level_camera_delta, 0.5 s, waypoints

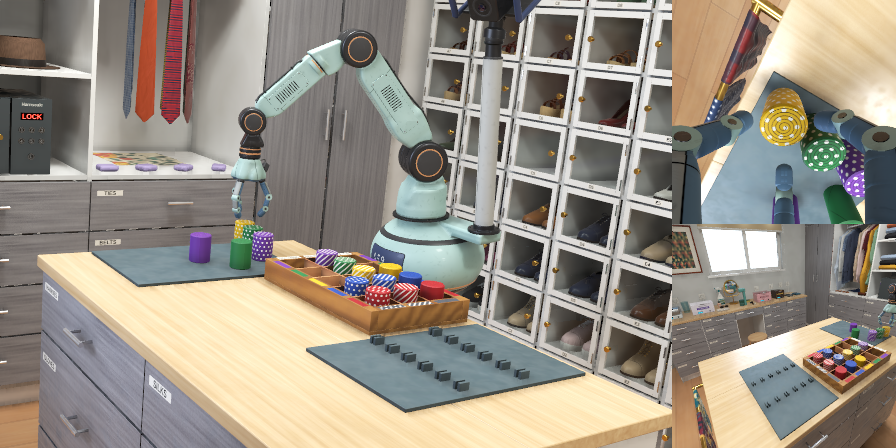R -204 493 2432, 1 100 0, 57 -1 -82, 64, tips 0 -40 147, 34 20 147, -35 20 147. Base. Camera 601, 2 20 98, 100 -10 0

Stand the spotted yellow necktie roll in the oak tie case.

R501536501500501500500i500500500m500500500 B500500500
